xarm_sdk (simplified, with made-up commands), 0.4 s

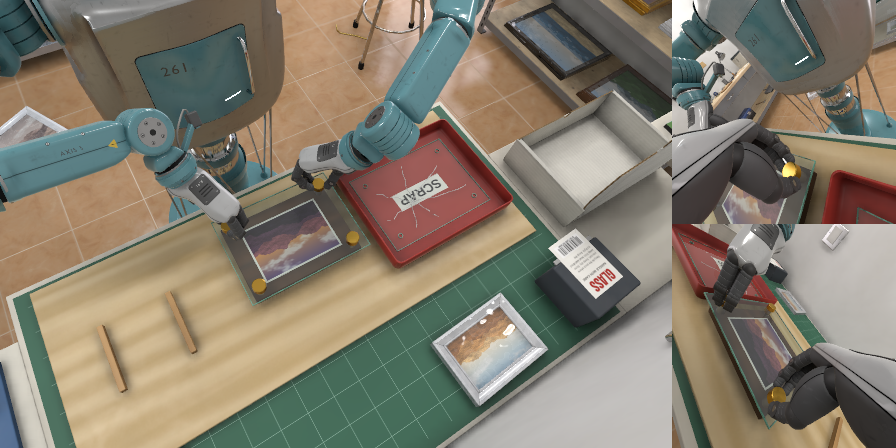R 395 -80 66, -1 0 -100, 92 39 -1, 17, tips 14 31 124, 24 63 125, 6 63 125. L 398 110 65, 0 0 -100, 58 81 0, 16, tips 15 -31 124, 24 -63 125, 6 -62 125. Base. Camera 770 -123 768, -36 28 -89, 51 86 6
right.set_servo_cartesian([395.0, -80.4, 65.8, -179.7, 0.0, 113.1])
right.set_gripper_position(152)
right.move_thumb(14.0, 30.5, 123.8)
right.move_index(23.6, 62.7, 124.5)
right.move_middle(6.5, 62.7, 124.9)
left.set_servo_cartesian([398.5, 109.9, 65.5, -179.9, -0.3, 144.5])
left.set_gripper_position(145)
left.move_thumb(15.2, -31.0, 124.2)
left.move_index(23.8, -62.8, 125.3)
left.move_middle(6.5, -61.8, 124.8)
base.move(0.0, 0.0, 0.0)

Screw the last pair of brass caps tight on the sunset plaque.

right.set_servo_cartesian([395.3, -80.2, 65.7, -179.9, 0.3, 63.4])
right.set_gripper_position(19)
right.move_thumb(15.9, 46.5, 118.8)
right.move_index(22.6, 57.7, 123.3)
right.move_middle(6.0, 54.9, 121.9)
left.set_servo_cartesian([397.8, 109.7, 65.1, -179.9, 0.0, 94.3])
left.set_gripper_position(15)
left.move_thumb(16.8, -48.8, 118.4)
left.move_index(22.3, -53.9, 122.4)
left.move_middle(6.2, -55.7, 122.5)
